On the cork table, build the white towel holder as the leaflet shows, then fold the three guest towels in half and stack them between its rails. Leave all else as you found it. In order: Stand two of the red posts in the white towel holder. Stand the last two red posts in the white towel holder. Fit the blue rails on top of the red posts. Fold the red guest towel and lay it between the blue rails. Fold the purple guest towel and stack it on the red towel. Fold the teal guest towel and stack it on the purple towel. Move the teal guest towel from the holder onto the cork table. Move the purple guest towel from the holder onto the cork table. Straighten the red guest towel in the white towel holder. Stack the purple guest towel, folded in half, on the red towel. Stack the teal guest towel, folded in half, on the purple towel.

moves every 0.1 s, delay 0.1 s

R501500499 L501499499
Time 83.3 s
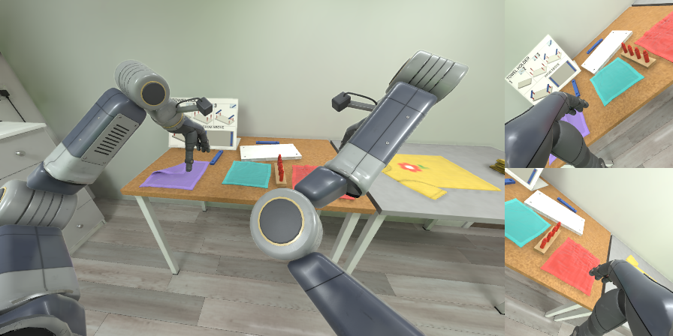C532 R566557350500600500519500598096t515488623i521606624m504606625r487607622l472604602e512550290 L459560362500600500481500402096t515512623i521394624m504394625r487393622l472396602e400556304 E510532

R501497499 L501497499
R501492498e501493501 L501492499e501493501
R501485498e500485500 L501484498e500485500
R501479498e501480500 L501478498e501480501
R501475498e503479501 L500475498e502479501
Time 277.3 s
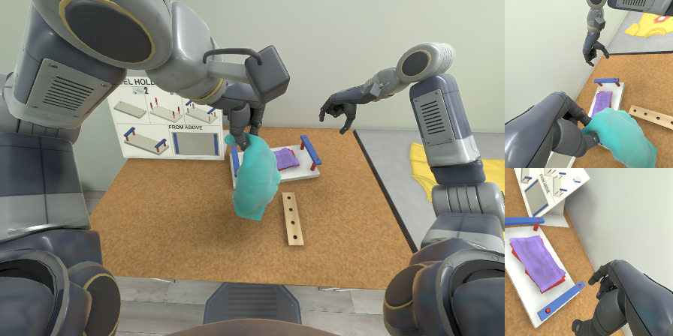C552 R564584362500600500441500581042t515507624i515586625m507543574r491540566l479539559e608578286 L497554310500600500441500419000t517464625i519447626m507455563r490457556l478458551e414538308 E500552

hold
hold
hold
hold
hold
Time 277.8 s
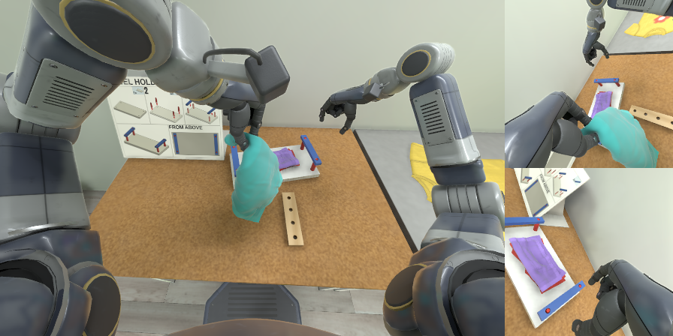C552 R564584362500600500441500581042t515507624i515586625m507543574r491540566l479539559e608578286 L497554310500600500441500419000t517464625i519447626m507455563r490457556l478458551e414538308 E500552

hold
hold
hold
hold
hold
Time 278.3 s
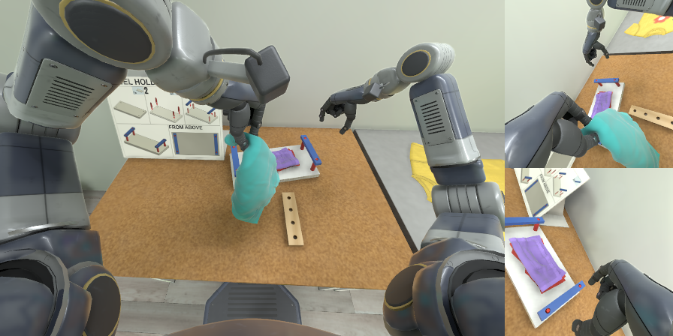C552 R564584362500600500441500581042t515507624i515586625m507543574r491540566l479539559e608578286 L497554310500600500441500419000t517464625i519447626m507455563r490457556l478458551e414538308 E500552

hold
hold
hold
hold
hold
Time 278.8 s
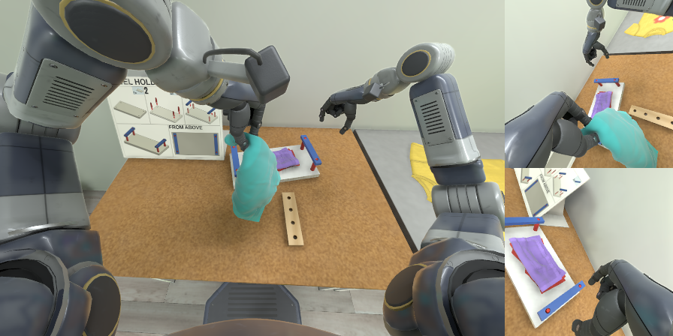C552 R564584362500600500441500581042t515507624i515586625m507543574r491540566l479539559e608578286 L497554310500600500441500419000t517464625i519447626m507455563r490457556l478458551e414538308 E500552

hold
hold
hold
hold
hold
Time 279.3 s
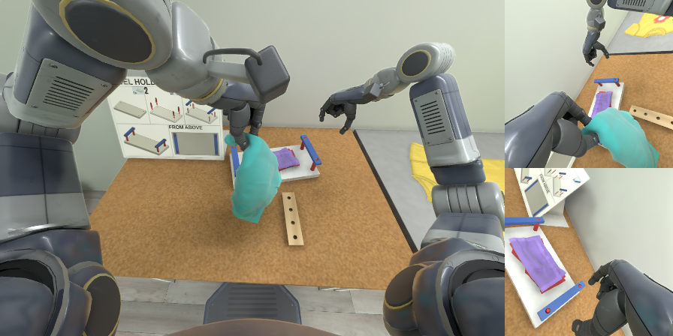C552 R564584362500600500441500581042t515507624i515586625m507543574r491540566l479539559e608578286 L497554310500600500441500419000t517464625i519447626m507455563r490457556l478458551e414538308 E500552

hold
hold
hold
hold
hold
